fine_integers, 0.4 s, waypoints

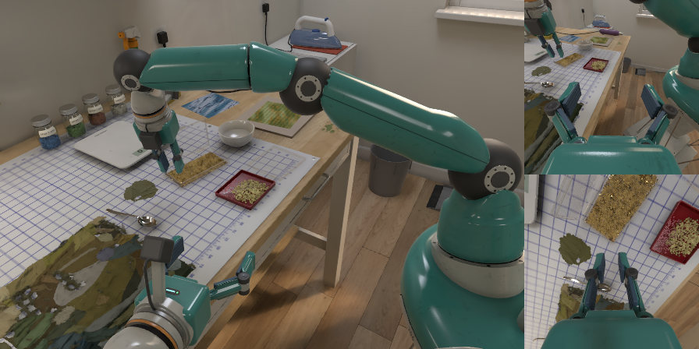R 599 -453 82, -7 -20 -98, -94 35 0, 22. L 531 -131 143, -49 -85 -18, -87 50 0, 96. Camera 523 220 527, -14 -79 -60, -98 21 -4
59905,-45340,8210,16867,-24314,1882,2198,53143,-13117,14266,9095,-15649,7570,9554

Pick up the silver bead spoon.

64208,-42814,7895,23103,-17914,3796,2200,53111,-13109,14280,9067,-15646,7578,9555
